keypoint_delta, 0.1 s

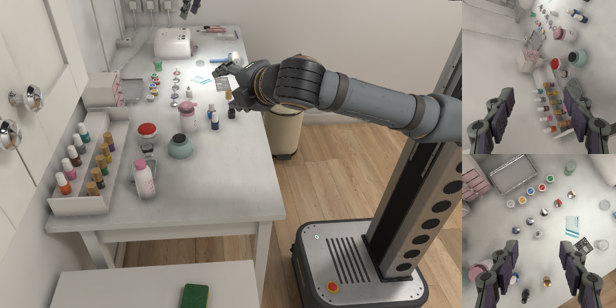R -138 402 1204, -35 91 20, 50 0 87, 50. L -3 361 621, -46 47 75, 47 85 -25, 60. Camera 746, 1 66 75, 100 -1 0

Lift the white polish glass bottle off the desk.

R500517501 L501516500
